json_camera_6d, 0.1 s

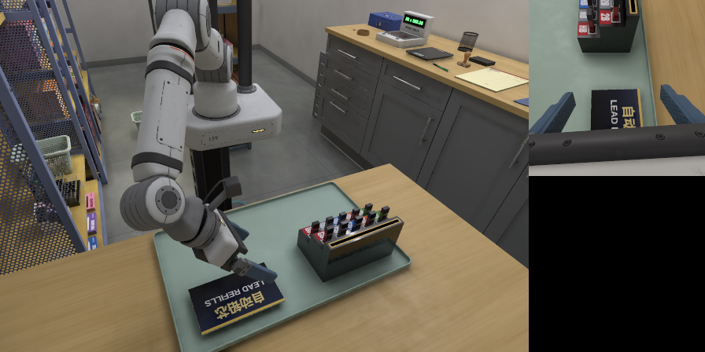R -18 144 597, 62 47 63, 44 46 -77, 110. Base. Camera 1460, 2 -79 -61
{"arm": {"position": [-0.018, 0.144, 0.597], "rotation": [0.649, -0.757, -0.078, 0.441, 0.458, -0.772], "gripper": 0.110}, "base": [0.000, 0.000, 0.000]}

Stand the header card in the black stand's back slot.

{"arm": {"position": [-0.034, 0.180, 0.604], "rotation": [0.597, -0.771, -0.223, 0.425, 0.540, -0.727], "gripper": 0.110}, "base": [0.000, 0.000, 0.000]}
